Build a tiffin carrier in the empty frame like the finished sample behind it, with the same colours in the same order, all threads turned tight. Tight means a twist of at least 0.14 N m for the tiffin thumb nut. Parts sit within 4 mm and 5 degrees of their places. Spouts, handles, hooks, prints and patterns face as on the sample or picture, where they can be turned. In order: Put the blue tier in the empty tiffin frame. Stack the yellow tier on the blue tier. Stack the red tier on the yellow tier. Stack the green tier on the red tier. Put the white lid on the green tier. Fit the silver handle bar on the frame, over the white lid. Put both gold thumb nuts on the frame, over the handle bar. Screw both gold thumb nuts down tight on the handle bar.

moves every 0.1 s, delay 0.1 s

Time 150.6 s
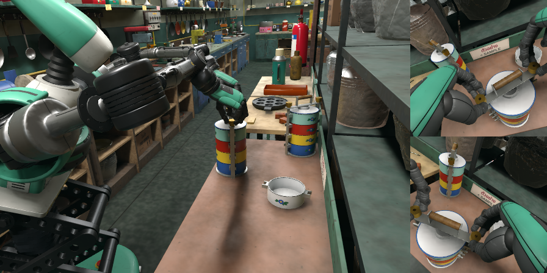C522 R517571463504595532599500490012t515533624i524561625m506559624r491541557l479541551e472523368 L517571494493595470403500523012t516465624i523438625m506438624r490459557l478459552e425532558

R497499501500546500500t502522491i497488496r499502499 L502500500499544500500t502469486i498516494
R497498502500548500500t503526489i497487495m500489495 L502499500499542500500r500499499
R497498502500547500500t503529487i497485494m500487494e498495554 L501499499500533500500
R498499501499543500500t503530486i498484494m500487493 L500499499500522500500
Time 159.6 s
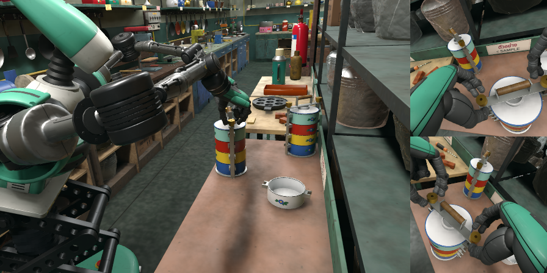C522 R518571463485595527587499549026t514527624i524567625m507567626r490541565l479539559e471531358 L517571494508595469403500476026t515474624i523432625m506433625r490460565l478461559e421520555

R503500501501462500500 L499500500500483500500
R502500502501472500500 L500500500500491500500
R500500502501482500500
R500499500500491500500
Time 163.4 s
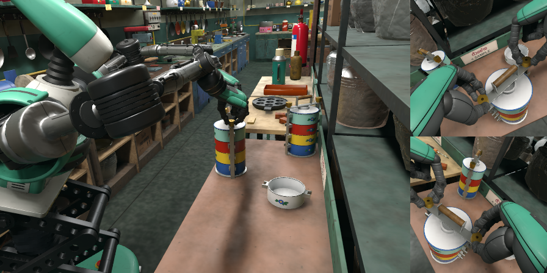C522 R517571463493595531597499525011t510533623i522558625m505560625r489543556l478541551e470526360 L517571494491595471405501532012t519466624i524438625m505442624r489457556l478458551e424528557

L499500500
Rt512524491i499488495m500486493 Lt495477491i498513496m501510496
Rt504508498i500496499m500495498 Lt498492498i499504499m501504499
Rt499500500i500501500m500501500 Lt501500500i500499500m500499500
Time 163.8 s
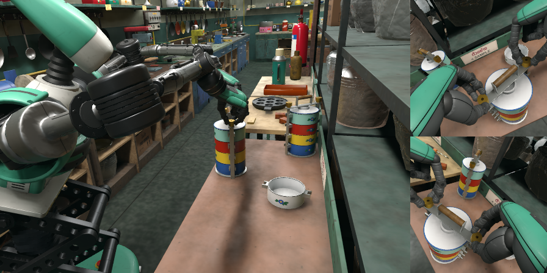C522 R517571463493595531597499525011t510533623i524558625m504560625r489543556l478541551e470526360 L517571494491595471405501532012t519467624i524437625m505441624r489457556l478458551e423528557

Rt500499500i499502500 Lt500501500
R500500499t501498500i499502500m500502500 Lt499502500i500499500m499497500
Rt501498500i499502500m500502500 Lt499502500i500499500m500497500
Rt502495500i499506500m500505500r500499501l500499501 Lt499507500i500495500m500493501r500501501l500501501
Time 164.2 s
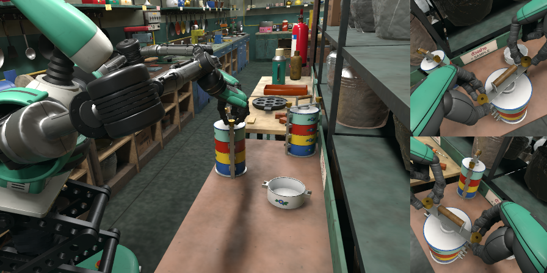C522 R517571463494595531597499525017t509530623i523561625m504562625r489543556l478541551e470526359 L516571494491595470405501532017t519469624i524435625m504439624r489457556l478458551e424528557

Rt504490501i500513500m501511500r500500503 Lt497511500i500488500m501488501r500500503
Rt504486501i501518500m501515500r500499504l500499504 Lt497515500i500485500m501484501r500501504l501502505
Rt503489501i501513500m501512500 Lt497511500i500491500r501503505l501501504
Rt502494500i501506500m501506500r501497504l501499506 Lr500502506l501502504
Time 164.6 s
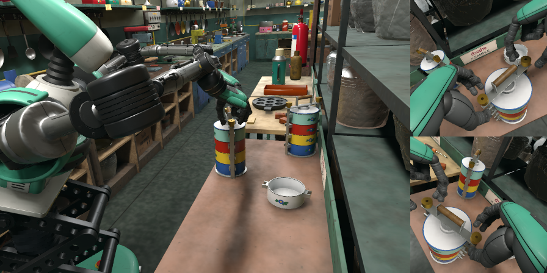C522 R517571463493595531597499524046t514517624i523578625m505577625r490542560l478540554e470526359 L516571494491595470405501532046t517483624i524421626m505423625r490459560l478460555e424528557

Rm501502500r500498504 Lm501498500r500501505l500500504
Rt501499500r500499504l501499504 Ll500500504
Rr500500502 Lt499500500r500500502l500500502
Rr500500502 Lr500500501l501500501
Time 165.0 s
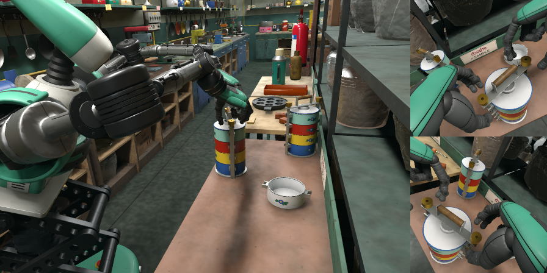C522 R517571463493595531597499524050t515515624i524579625m506579625r490540565l479539559e470526359 L517571494491595470405501532049t515485624i524421626m506421625r490460566l479461559e424528557

hold
R500499500
Rr500500501 L500499500
R500497500 L500496500
R500489500 L500488500
R499478500 L499478500
R498466496 L498466504
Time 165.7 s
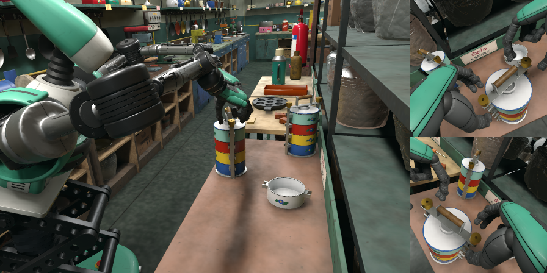C522 R517568463493595531597499525050t515515624i524579625m506579625r490540566l479539559e470525360 L517568494490595470405501532049t515485624i524421626m506421625r490460566l479461559e423526557

R498459489e491485493 L497459510
R495461478 L493462521
R493469470 L490469529e489502506
R493481470 L490481529500500501500
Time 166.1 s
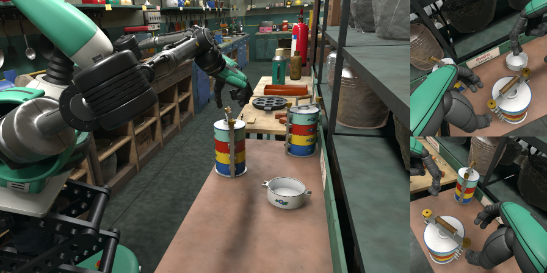C522 R516553457494595531597498524050t515515624i524579625m506579625r490540566l479539559e465520354 L515553500491595470405501532049t515485624i524421626m506421625r490460566l479461559e420524557

R495489478 L493490522
R497495488 L497495512
hold
hold
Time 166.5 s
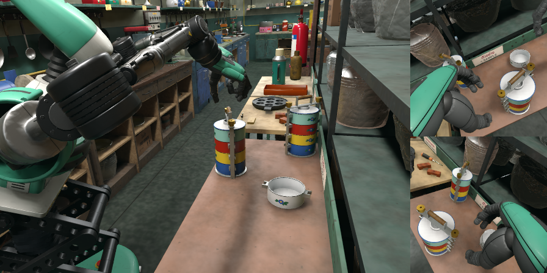C522 R514549449494595531597498525050t515515624i524579625m506579625r490540566l479539559e463521349 L513549508490595470405500532049t515485624i524421626m506421625r490460566l479461559e418525559

hold
L499500500
hold
hold
hold
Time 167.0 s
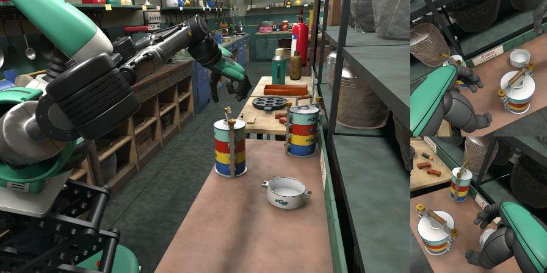C522 R514549449494595531597499525050t515515624i524579625m506579625r490540566l479539559e463521349 L512549508490595470405500532049t515485624i524421626m506421625r490460566l479461559e418525559

hold
hold
hold
hold
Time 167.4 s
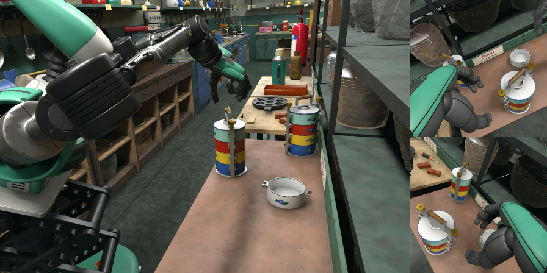C522 R514549449493595531597499525050t515515624i524579625m506579625r490540566l479539559e463521349 L512549507490595470405500532049t515485624i524421626m506421625r490460566l479461559e418525559

hold
hold
hold
hold
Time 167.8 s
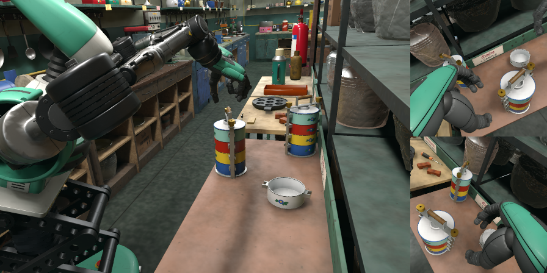C522 R514549449494595531597499525050t515515624i524579625m506579625r490540566l479539559e463521349 L512549507490595470405500532049t515485624i524421626m506421625r490460566l479461559e418525559

done
